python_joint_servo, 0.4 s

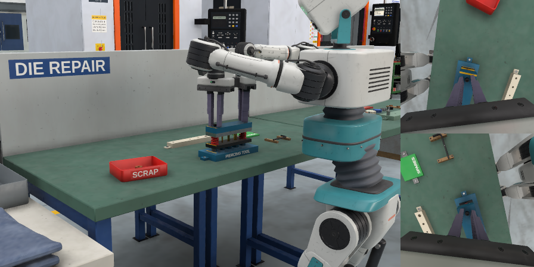R joints 99 13 -88 88 -81 94 18, 449 -5 133, 0 0 -100, -84 54 0, 22. L joints 106 34 -99 97 103 -89 -14, 468 143 132, 0 0 -100, 97 24 0, 22. Torso joints 375. Base. Camera -593 1431 448, 65 -73 -21, -75 -66 1
right.servo_j([1.729, 0.221, -1.543, 1.527, -1.421, 1.638, 0.309])
right.gripper.move(0.022)
left.servo_j([1.855, 0.594, -1.721, 1.693, 1.803, -1.552, -0.249])
left.gripper.move(0.022)
torso.move(0.375)
base.move(0.000, 0.000, 0.000)

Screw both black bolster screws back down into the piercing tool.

right.servo_j([1.696, 0.221, -1.505, 1.528, -1.452, 1.667, -0.604])
left.servo_j([1.900, 0.589, -1.784, 1.694, 1.837, -1.510, 0.656])
torso.move(0.376)
